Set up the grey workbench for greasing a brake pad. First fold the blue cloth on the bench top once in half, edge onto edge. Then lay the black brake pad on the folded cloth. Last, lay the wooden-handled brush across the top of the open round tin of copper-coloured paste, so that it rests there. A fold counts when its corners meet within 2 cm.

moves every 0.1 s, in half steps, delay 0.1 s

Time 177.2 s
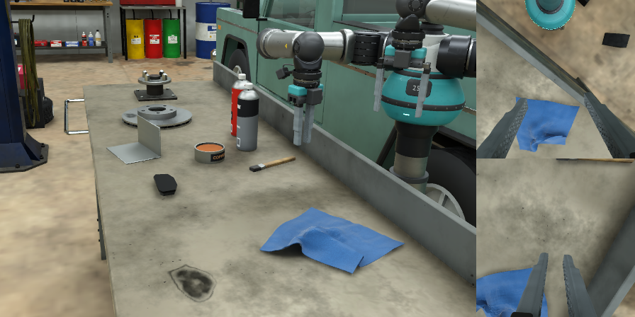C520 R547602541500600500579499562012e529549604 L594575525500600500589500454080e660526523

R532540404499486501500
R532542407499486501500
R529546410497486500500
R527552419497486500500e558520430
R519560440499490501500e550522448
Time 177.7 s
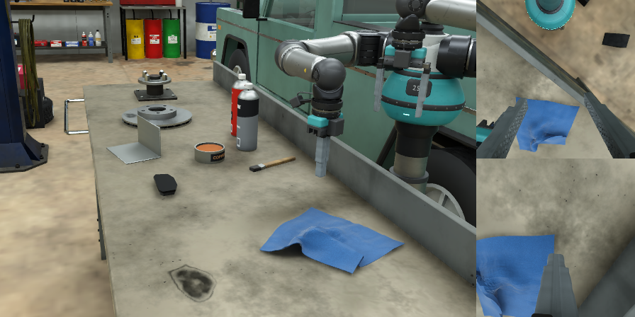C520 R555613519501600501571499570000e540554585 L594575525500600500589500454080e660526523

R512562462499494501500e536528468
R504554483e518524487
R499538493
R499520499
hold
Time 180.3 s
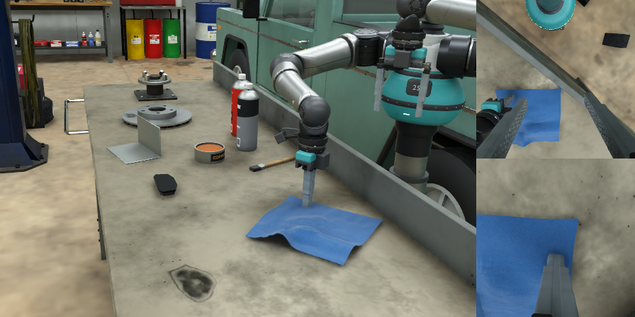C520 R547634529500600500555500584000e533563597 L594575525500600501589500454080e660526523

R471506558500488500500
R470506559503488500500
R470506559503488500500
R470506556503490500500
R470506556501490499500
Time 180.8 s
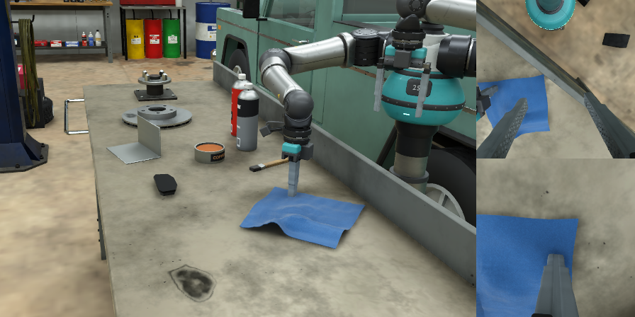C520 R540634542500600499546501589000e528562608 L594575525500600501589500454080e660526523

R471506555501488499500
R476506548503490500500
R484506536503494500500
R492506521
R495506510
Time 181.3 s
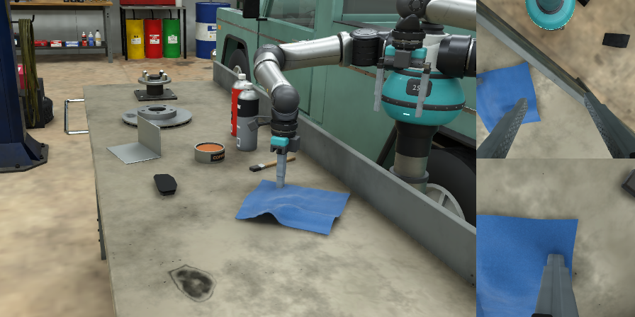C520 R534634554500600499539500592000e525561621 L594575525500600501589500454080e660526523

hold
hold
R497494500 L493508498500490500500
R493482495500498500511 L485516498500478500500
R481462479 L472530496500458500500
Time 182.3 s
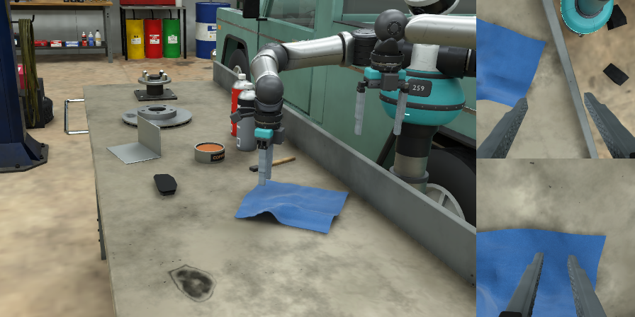C520 R521626542500600500533499594038e527559611 L582588523501600501599499516080e651530525

R470528470 L452560492499424501500
R487528488 L452568492501424501494
R496518498 L452576492500424503500
L455584492499426501493
L459590493499434501500
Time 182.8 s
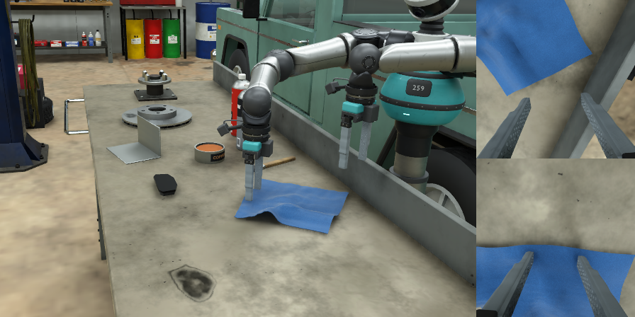C520 R516632536500600501531499595062e531562602 L569609520500600500560500580065e635542530

L465594494500446500500
L476586494500464500500
L486574496499478501500
R500500500 L492556497499488501500
L496540498499496501497
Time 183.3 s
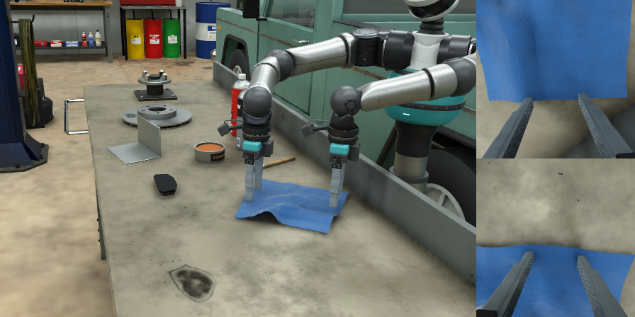C520 R516632537500600500531500595062e531562602 L564629519501600500532500595064e627554535

L499520499
hold
hold
hold
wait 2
R497502500 L503502500500504500500
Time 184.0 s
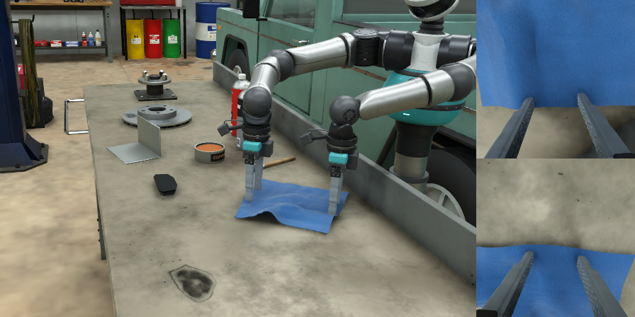C520 R516632536500600501531500595062e531562602 L563633519500600499531500595061e627557536

R493506501500498500500 L506506500501512501500
R490510501 L510508499501520501500
R490510501499498501500 L510510499501522499500
R492512500 L507512499501516499500
R494516500 L503516500500508500500
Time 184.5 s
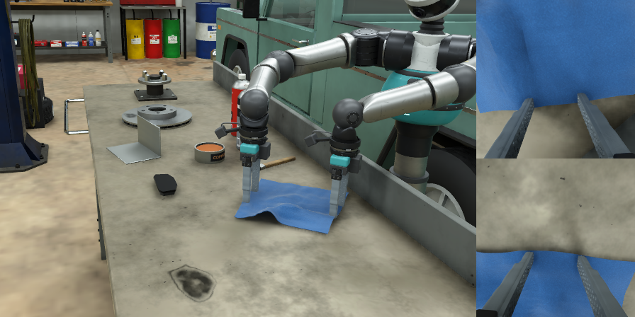C520 R514634537500600500530500596062e531563602 L565634519500600500544500590061e628557535

R499516499 L500516500
R500516500 L500516500
R500512500 L500514500
R500510500 L500512500
L500510500
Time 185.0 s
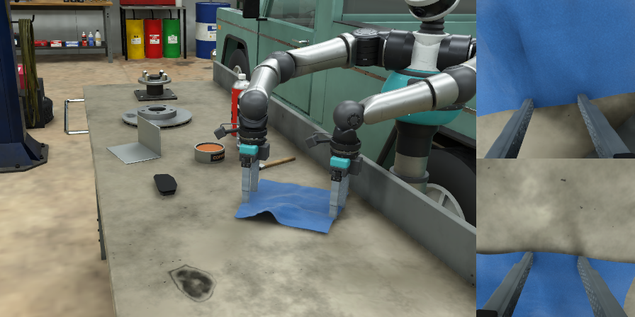C520 R514634537499600500530500596062e531563601 L565635519500600501546500589061e628558535

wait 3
R500510500501498499490 L500510500501500499490
R500510500501498499490 L500510500501500499490
R500510500501500499490 L500510500500500500490
R500510503500500500490 L501510501500500500490
R500510503500500500490 L501510501501500499490
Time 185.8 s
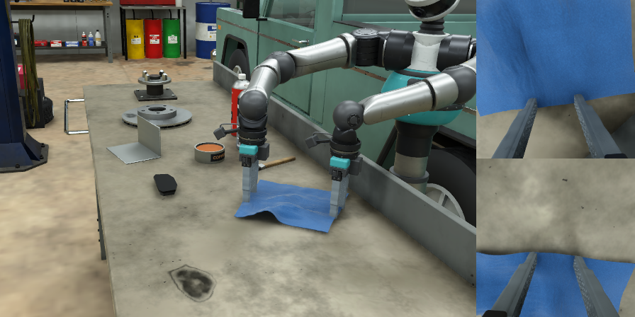C520 R514634536500600500529500596051e531563601 L565635519500600501546500589048e628558535

R499510501501500499490 L500510500501500499490
R500510500503500500490 L500512500501500499490
R500510500501500501490 L501512501500498500490
R501510501500500500490 L501510501499498499490
R500510503501500499490 L501510501500500497490
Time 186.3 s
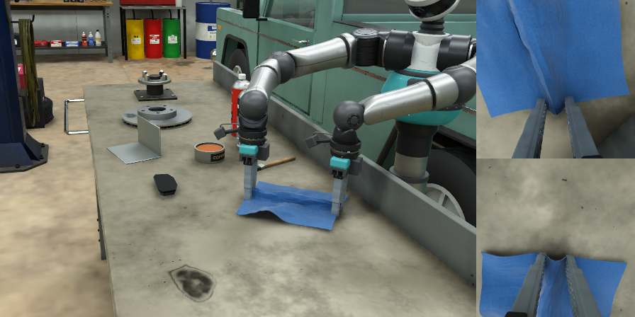C520 R514634536500600500529500596024e531563601 L565635519499600501546500589023e629558535

R499510501501500499490 L500510500501500499491
R500510500501500499493 L501510501501500499493
R500510500500500500494 L501510501501500499495
hold
hold
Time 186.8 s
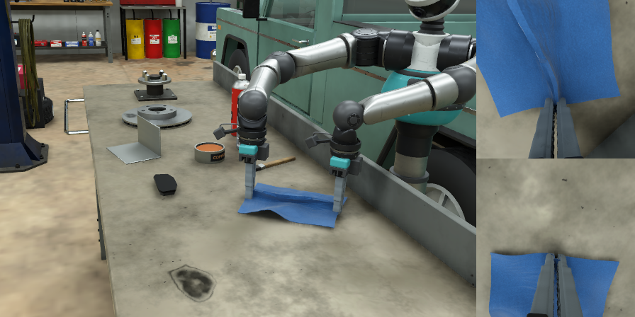C520 R514634536500600500529500596003e531563601 L565635519500600501546499589003e628558535

hold
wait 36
R500502500499500501500 L500502500497496500500
R499492499496500501500 L500492497493494501500
R497474494489500502500 L499476493487490504500
R496458490481500506500 L501458489483486508500
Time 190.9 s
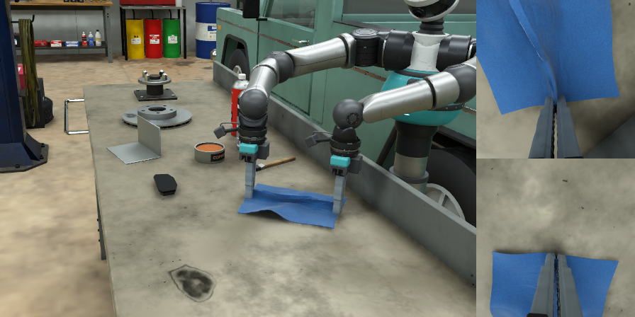C520 R513632536499600496529504596003e530562604 L565633518499600496542504591003e630556533

R495450486477500507500 L499450487478484509500
R491448481477500507500 L497448481477484510500
R491450478477500507500 L494450478474486510500
R492452473474500507500 L494452473473490508500
R490456468471500507500 L492456470473494508500
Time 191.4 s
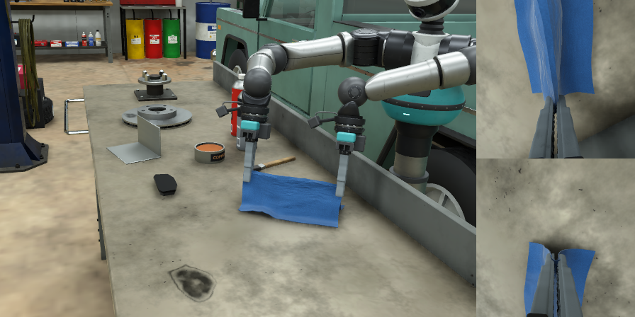C520 R511618530492596474528527592003e526559613 L564619513492596473529528591003e634544531

R488462465473500508500 L489460464473498508500
R485470460471500510500 L490470458473500508500
R487478455471500510500 L487478455473500508500
R486486454471500510500 L486486454470500508500
R483492451473500508500e501506504 L486490451470500508500
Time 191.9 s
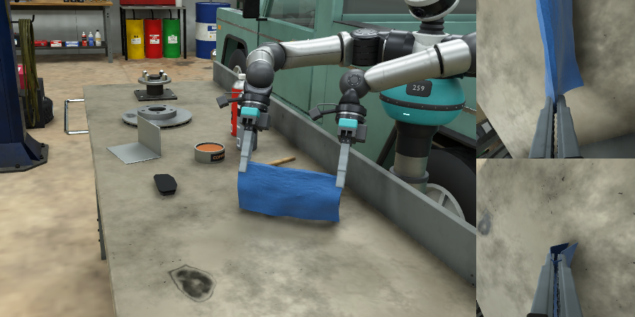C520 R508611519484585450525553581003e526559617 L561612502485585449525553581003e634539532

R483498451473500508500e502508496 L486496451473500508500
R484502452473500508500 L486500451475500509500
R489504464478500506500 L488504463481500506500
R491502475487500504500 L493504474486500505500
R496500487494500503500
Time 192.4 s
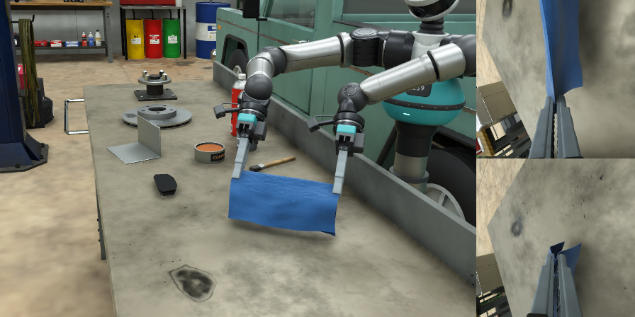C520 R505611509480573434521569569003e526562616 L557612492480573434521569569003e632541533

L500500497
hold
hold
hold
hold
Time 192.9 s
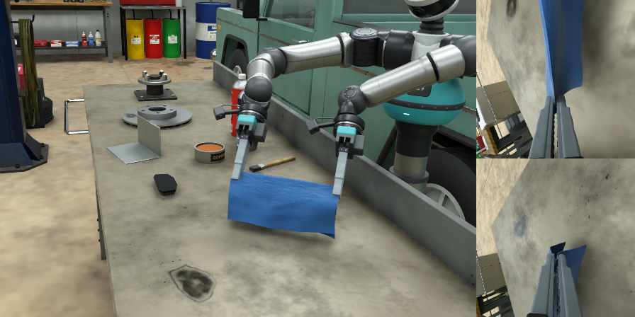C520 R505611508480572433521570568003e526563615 L557612491479571433521570568003e631541533

hold
hold
hold
hold
hold
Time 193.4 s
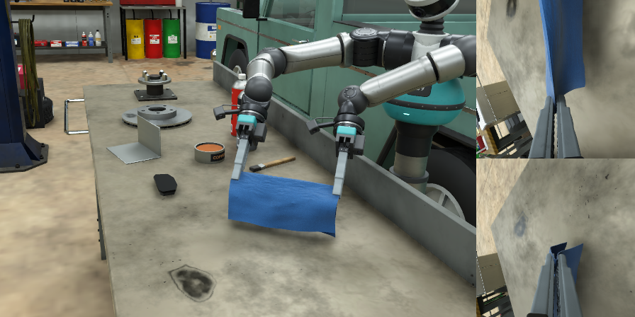C520 R505611508480572433521570569003e526563616 L557612491479571433521570568003e631541533

hold
hold
hold
hold
hold
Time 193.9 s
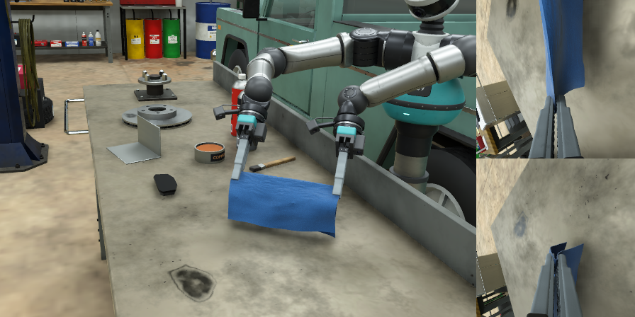C520 R505611508480572433521570568003e526563616 L557612491479571433521570568003e631541533

hold
hold
hold
hold
R499502501 L500502500
R501510507 L504510507
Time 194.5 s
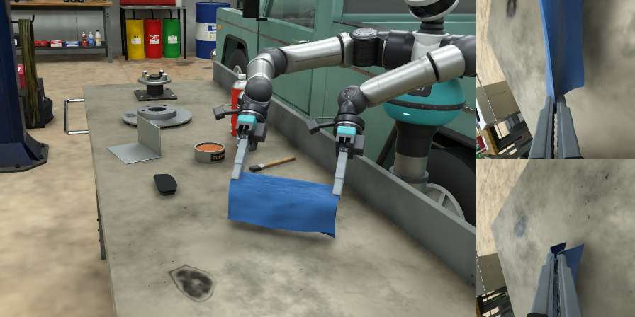C520 R505611508480572433521570569003e526563616 L557612491479571433521570568003e631541533

R503518519 L506520516
R505528530 L511530528501498499500
R508536539503500500500 L514538536503498497500
R510540544509500498500 L513540542507500496500
R512540546513502496500 L515540543513500496500
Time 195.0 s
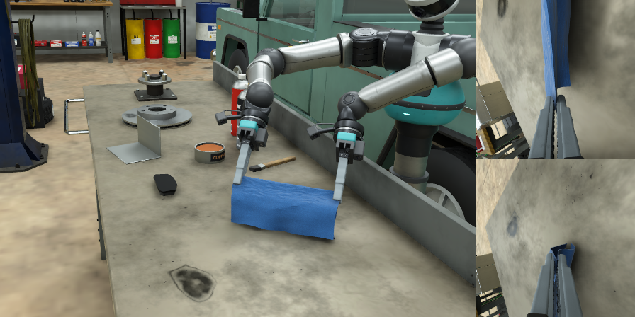C520 R506616514480572434521569569003e526564621 L559618496480572433521570569003e631543533

R512536543516502497500 L515536540517498495500
R511532539517500495500 L514532536519498494500
R508530533519500494500 L511528530519500494500
R507528532522500494500 L508528527519500494500
R506524527522500494500 L509526525519500494500
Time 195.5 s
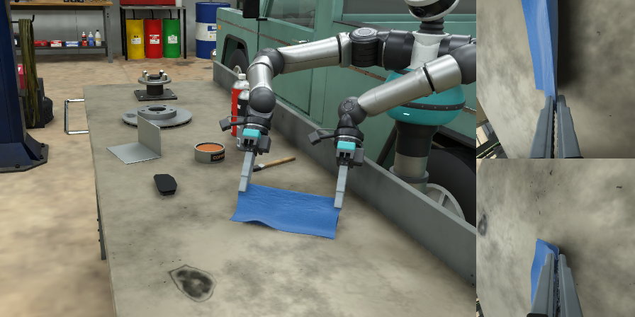C520 R509626524483581444524558578003e525565625 L562627507483582445524558578003e632546532

R506522524519500494500 L507522523519500494500
R506518519514500495500 L508518517514500495500
R502514514511500498500 L506514513510500496500
R501508507 L504506507
R500502503 L501502501
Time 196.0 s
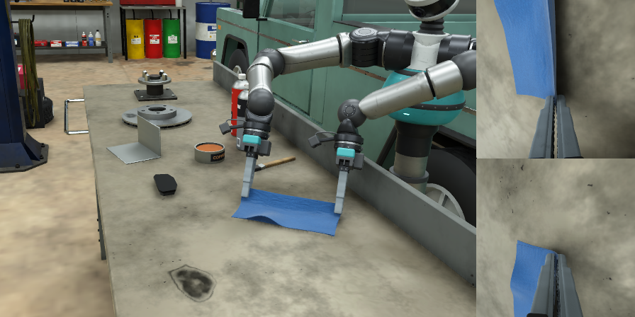C520 R511631530487590458526544586003e526565622 L564633513487590457526545586003e632549532

hold
hold
R497498497500500500509 L499498496501500499509
R496496493500500500523 L498494491501500499523
R496494487 L496494490
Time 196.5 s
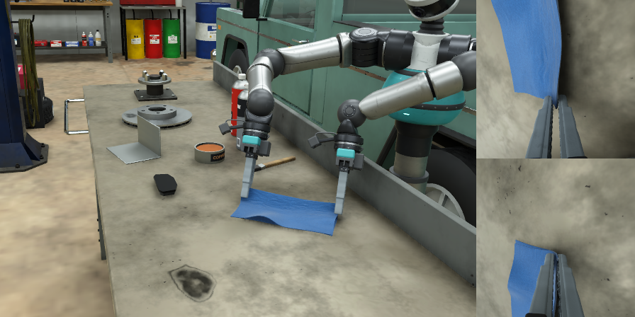C520 R510631530487590458526544586014e526565622 L564632512488590458526544586016e632549532

R498494486500500500528 L496492487500500500526
R498492486 L495492488
R498492489 L495494488
R499494493 L497494494
R500494500 L499494501
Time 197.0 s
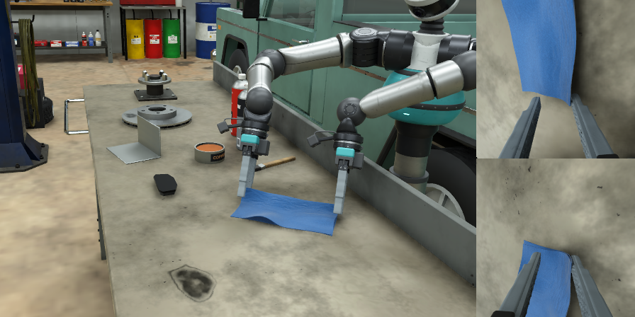C520 R510629527487590458526544586042e526564619 L563631509488590458526544586042e632549532

R504488510 L502488511
R506484522 L507484520
R507482526 L509482525e503474500
R507484523 L507484523
R504490513 L505490514
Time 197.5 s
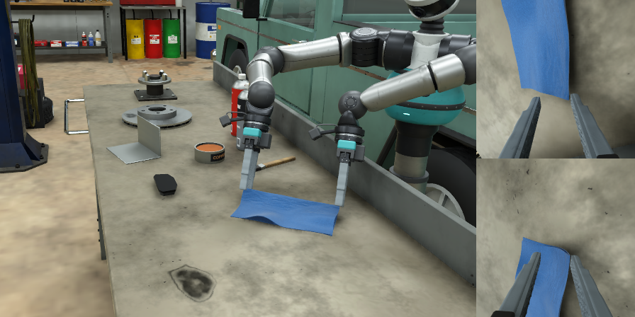C520 R511625532487590458526544586042e525562624 L564627514488590458526544586042e633544532

hold
hold
hold
R501500501
R499498501 L500498500
R491488502500504500500 L500486500503500500500
